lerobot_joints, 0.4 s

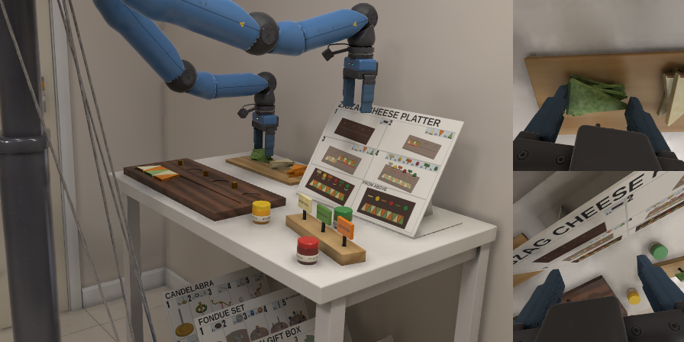R joints -15 64 40 0 -103 15, 716 -44 272, 0 0 -100, 0 -100 0, 94. L joints 20 36 54 0 -90 -12, 609 403 52, 0 0 -100, 12 -99 0, 74. Torso joints 782. Base. Camera -23 -1486 520, 30 92 -26, 95 -30 2
{"right_j1.pos": -15.1, "right_j2.pos": 63.6, "right_j3.pos": 39.8, "right_j4.pos": 0.0, "right_j5.pos": -103.4, "right_j6.pos": 15.1, "right_grip.pos": 100, "left_j1.pos": 19.6, "left_j2.pos": 36.1, "left_j3.pos": 53.6, "left_j4.pos": 0.1, "left_j5.pos": -89.6, "left_j6.pos": -12.5, "left_grip.pos": 78, "t1.pos": 781.8, "forward.pos": 0.0, "left.pos": 0.0, "turn_left.pos": 0.0}

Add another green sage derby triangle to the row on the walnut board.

{"right_j1.pos": -15.1, "right_j2.pos": 63.7, "right_j3.pos": 39.7, "right_j4.pos": 0.0, "right_j5.pos": -103.3, "right_j6.pos": 15.1, "right_grip.pos": 100, "left_j1.pos": 19.6, "left_j2.pos": 36.1, "left_j3.pos": 53.9, "left_j4.pos": 0.1, "left_j5.pos": -90.0, "left_j6.pos": -12.4, "left_grip.pos": 75, "t1.pos": 781.8, "forward.pos": 0.0, "left.pos": 0.1, "turn_left.pos": 0.0}
